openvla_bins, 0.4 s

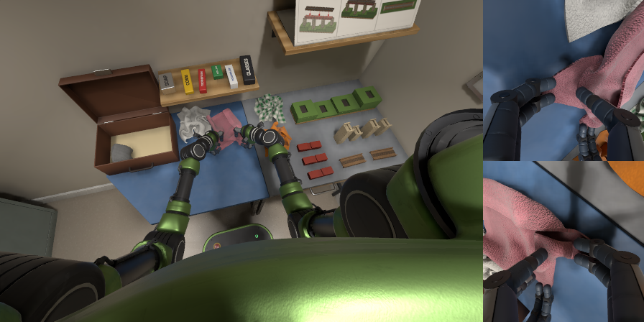R -2 -105 975, -34 11 93, 70 69 18, 34, tips 0 -29 146, 12 22 145, -12 21 145. L -109 -81 967, 19 5 98, 44 -90 -4, 26, tips 0 25 146, 12 -18 145, -12 -18 145. Base. Camera 869, 0 -41 -91

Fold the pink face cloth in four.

134 147 120 121 133 116 107 128 128 128 128 131 128 128 131 127 122 151 119 122 126 133 109 128 129 128 128 123 128 128 123 128 128 128 128
